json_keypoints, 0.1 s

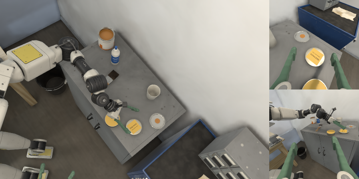R 410 -50 201, 12 96 -24, 99 -14 -4, 124. L 736 253 76, 75 -22 -62, -26 -97 3, 124. Camera 630 -62 1309, 7 38 -92, 99 10 12
{"right": {"points": [395.3, -165.7, 229.9, 338.6, -40.5, 203.6, 481.1, -60.1, 197.4]}, "left": {"points": [645.0, 279.5, 150.5, 716.8, 183.6, 78.2, 754.3, 322.6, 74.5]}}

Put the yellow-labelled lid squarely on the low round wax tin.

{"right": {"points": [395.3, -165.8, 230.2, 338.6, -40.6, 203.9, 481.2, -60.1, 197.7]}, "left": {"points": [646.9, 270.2, 147.9, 717.8, 174.5, 74.4, 756.5, 313.1, 72.3]}}
